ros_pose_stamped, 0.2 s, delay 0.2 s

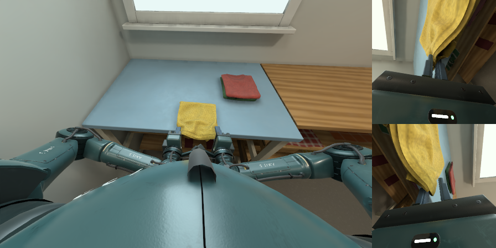R 417 -98 34, 95 3 -31, 31 -6 95, 24. L 413 67 25, 95 0 -31, -31 -4 -95, 7. Base. Head 5 52. Camera 104 7 476, 61 5 -79, 9 -100 0
right_pose: {position: {x: 0.4167, y: -0.0977, z: 0.0342}, orientation: {x: 0.582, y: 0.561, z: 0.435, w: 0.396}}
right_gripper: {position: 0.0238}
left_pose: {position: {x: 0.4135, y: 0.0670, z: 0.0254}, orientation: {x: -0.582, y: 0.560, z: -0.427, w: 0.406}}
left_gripper: {position: 0.0074}
base: {forward: 0.0000, left: 0.0000, turn_left: 0.000}
head: {pan: 0.088, tilt: 0.907}

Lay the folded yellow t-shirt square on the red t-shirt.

right_pose: {position: {x: 0.4156, y: -0.0977, z: 0.0357}, orientation: {x: 0.582, y: 0.561, z: 0.435, w: 0.396}}
left_pose: {position: {x: 0.4134, y: 0.0670, z: 0.0254}, orientation: {x: -0.582, y: 0.560, z: -0.427, w: 0.406}}
left_gripper: {position: 0.0058}
base: {forward: 0.0001, left: 0.0000, turn_left: 0.000}
